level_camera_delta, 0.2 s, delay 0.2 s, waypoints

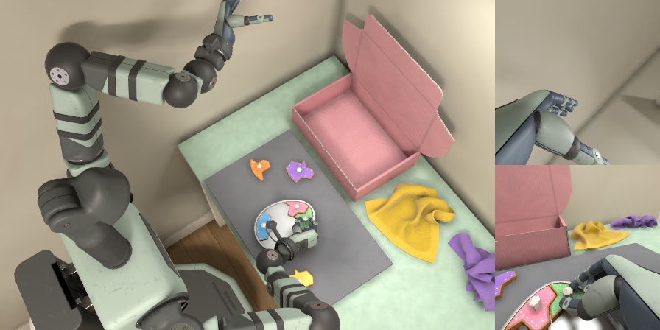R 61 1436 469, 6 59 80, 100 0 -7, 9, tips 13 23 105, 13 52 106, 5 36 60, -8 34 54. L -39 827 747, 92 -15 35, 36 6 -93, 81, tips 13 10 103, 18 -89 104, 3 -89 105, -11 -90 102. Camera 1473, -7 91 41, 100 8 0

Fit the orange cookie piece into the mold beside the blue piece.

R500500500500501500504t500498500i499504500m500500502r500500501 L500500500500500500500
